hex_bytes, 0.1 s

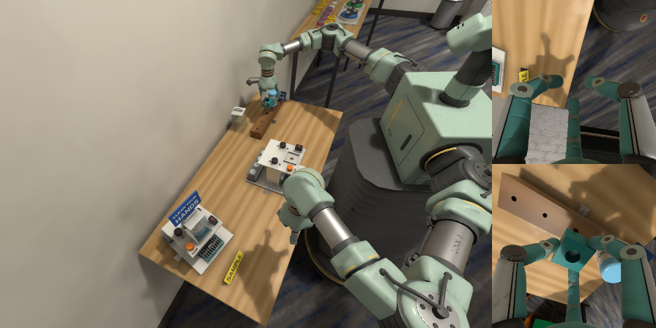R 57 748 984, -1 100 0, 44 0 90, 47, tips 0 -30 146, 29 16 146, -28 16 146. L 96 684 270, 0 100 0, 95 0 31, 35, tips 0 26 146, 22 -13 146, -22 -13 146. Base. Camera 884, -6 79 61, 100 7 0

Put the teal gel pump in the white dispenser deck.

73D700776800800800C4E800800800800800800800800800800800800800800800BEA800800800800800800800800800800800800
